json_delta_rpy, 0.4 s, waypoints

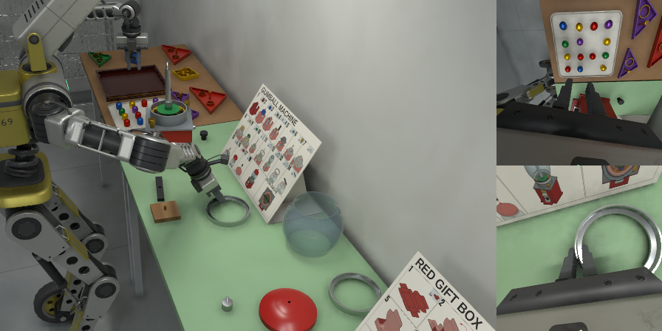R 512 -242 17, 51 0 -86, -1 -100 0, 12. L 379 363 233, 0 0 -100, 97 -26 0, 26. Base. Camera 29 -1518 1024, 34 77 -54, 92 -38 5

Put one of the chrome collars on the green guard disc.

{"right": {"position": {"x": -8.1, "y": 20.5, "z": 46.5}, "rotation": {"roll": -1.0, "pitch": 1.8, "yaw": 5.5}, "grip": 0.00}, "base": {"forward": 0.1, "left": 0.0, "turn_left": 0.0}}
